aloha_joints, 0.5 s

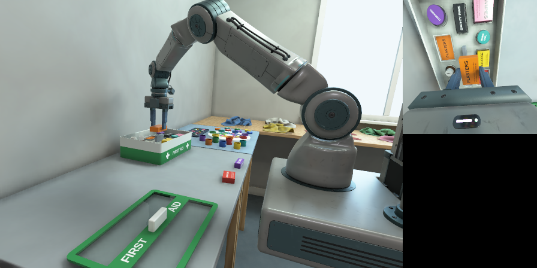R joints 0 51 -36 74 31 65 51, 637 -219 927, -1 1 -100, -100 2 1, 41. Torso joints 506. Base. Camera 155 599 1097, 33 -92 -20, -94 -35 6
[0.008, 0.887, -0.634, 1.299, 0.534, 1.135, 0.898, 0.37, 0.506, 0.000, 0.000, 0.000]

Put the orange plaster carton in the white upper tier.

[0.181, 1.127, -0.596, 0.816, 0.562, 1.322, 0.982, 0.35, 0.506, 0.000, 0.000, 0.000]
